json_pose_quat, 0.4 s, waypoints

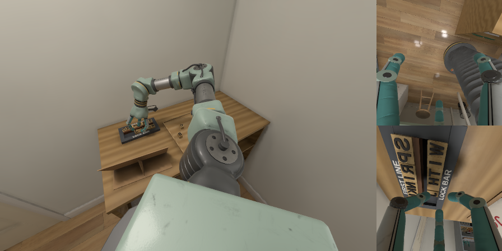R 460 -494 916, 25 20 -95, -42 90 8, 40, tips 0 -29 147, 24 15 146, -24 14 146. L 423 161 1088, 0 0 -100, 0 -100 0, 142, tips 0 82 147, 71 -41 147, -71 -41 147. Base. Head -74 43. Camera 49 -81 1412, 20 -70 -68, -96 -27 0
{"right": {"position": [0.460, -0.494, 0.916], "rotation": [0.147, -0.207, 0.964, 0.075], "gripper": 0.040, "thumb": [0.000, -0.029, 0.147], "index": [0.024, 0.015, 0.146], "middle": [-0.024, 0.014, 0.146]}, "left": {"position": [0.423, 0.161, 1.088], "rotation": [0.001, -1.000, 0.000, 0.001], "gripper": 0.142, "thumb": [0.000, 0.082, 0.147], "index": [0.071, -0.041, 0.147], "middle": [-0.071, -0.041, 0.147]}, "base": [0.000, 0.000, 0.000], "head": [-1.292, 0.751]}

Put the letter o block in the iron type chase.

{"right": {"position": [0.334, -0.502, 0.924], "rotation": [0.081, -0.455, 0.883, 0.079], "middle": [-0.024, 0.014, 0.147]}, "left": {"position": [0.423, 0.161, 1.089], "rotation": [0.000, -1.000, 0.000, 0.000]}}
